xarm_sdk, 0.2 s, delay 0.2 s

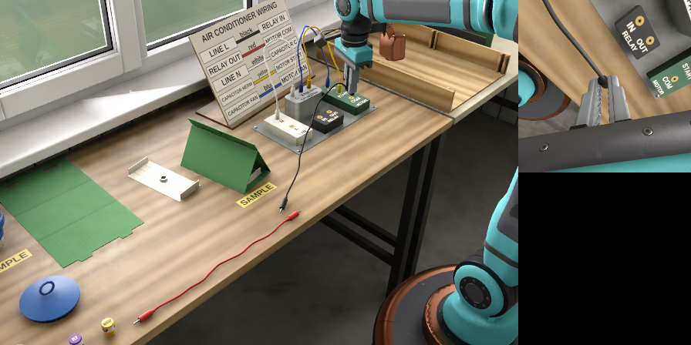R 539 -145 155, -2 -2 -100, 84 -54 -1, 10. Base. Camera -52 1072 885, 47 -65 -60, -81 -58 0
arm.set_servo_cartesian([539.2, -145.0, 155.5, -179.6, 1.7, 57.1])
arm.set_gripper_position(78)
base.move(0.0, 0.0, 0.0)

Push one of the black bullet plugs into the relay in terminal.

arm.set_servo_cartesian([577.4, -157.5, 121.2, -179.8, -30.1, 47.5])
arm.set_gripper_position(0)
base.move(0.1, -0.1, 0.0)
